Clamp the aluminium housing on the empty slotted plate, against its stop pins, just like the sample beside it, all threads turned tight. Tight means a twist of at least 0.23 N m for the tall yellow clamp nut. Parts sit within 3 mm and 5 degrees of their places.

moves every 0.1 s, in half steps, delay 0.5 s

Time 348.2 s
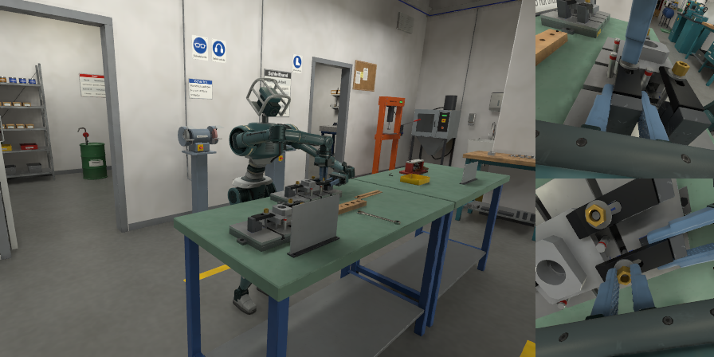C513 R587597680500600500590500543016e520532648 L594607688427521435433499575030e610588794

R498500499499608502500
R498500499499608502500
R498500499499608502500
R498500499499608502500
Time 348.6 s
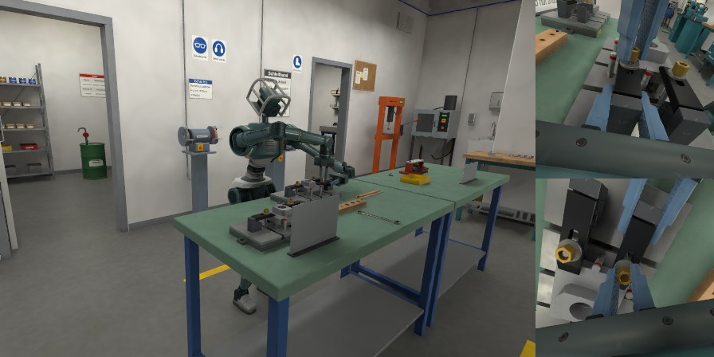C513 R588597680500600501594500466016e520529650 L594607688427521435433499575030e610588794

R498500499498608503500
R498500499498608503500e505476518
R498500499499610502500
R498500499499608502500
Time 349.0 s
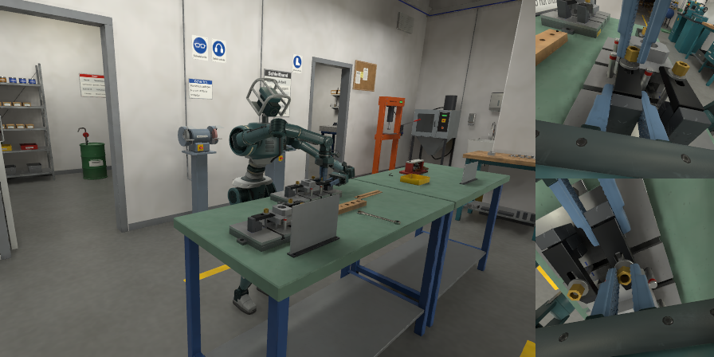C513 R588597680501600501543500410016e520525651 L594607688427521435433499575030e610588794

R498500499498608503500
R498500499498608503500
R498500499499608502500e503474524
R498500499499608502500
